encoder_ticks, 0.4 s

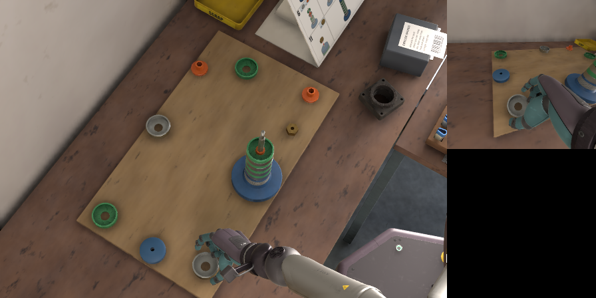R joints -57 79 -45 98 -3 -10 120, 615 132 45, 40 29 -87, 59 -81 0, 46, tips 15 5 125, 15 88 126, 7 43 75, -10 40 66, -22 39 60. Torso joints 786. Camera 515 514 1500, 7 -41 -91, -98 -20 1
1398,2951,1532,3161,2018,1940,3413,46,15,5,125,15,88,126,7,43,75,-10,40,66,-22,39,60,786

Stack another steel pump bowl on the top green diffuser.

1398,2982,1534,3144,2035,1935,3417,39,15,9,125,15,82,126,7,43,75,-10,40,66,-21,39,60,786
